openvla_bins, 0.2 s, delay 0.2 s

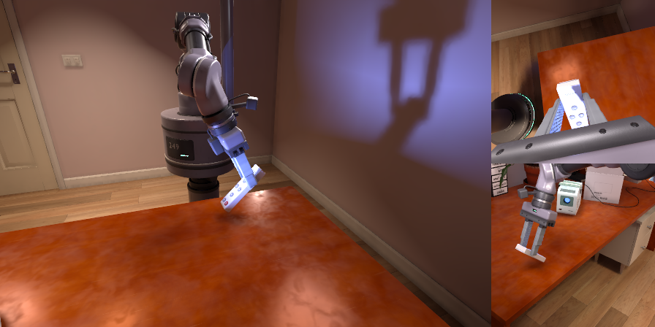R 5 35 637, 37 79 48, 35 36 -86, 39. Camera 1126, 1 -93 -38

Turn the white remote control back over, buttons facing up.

133 148 131 112 108 170 77
